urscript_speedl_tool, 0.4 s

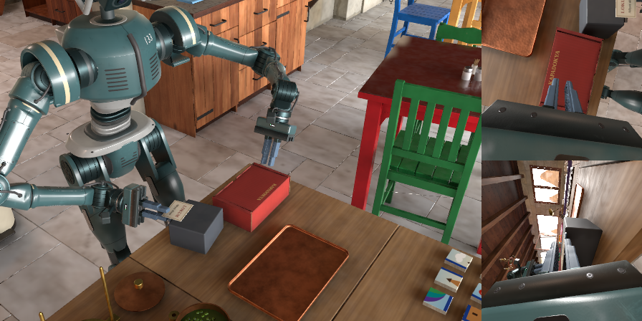R -210 862 1024, 93 1 -37, -12 95 -28, 13. L 79 794 1183, -22 90 -39, -83 4 55, 13. Base. Camera 942, 0 56 83, 100 0 0

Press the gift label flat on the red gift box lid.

speedl(in_tool([0.000, 0.000, 0.000, 0.00, 0.00, 0.00]), a=5) # right
rq_move(254) # right
speedl(in_tool([0.000, 0.000, 0.000, 0.00, 0.00, 0.00]), a=5) # left
rq_move(225) # left
set_base([0.000, 0.000, 0.000])
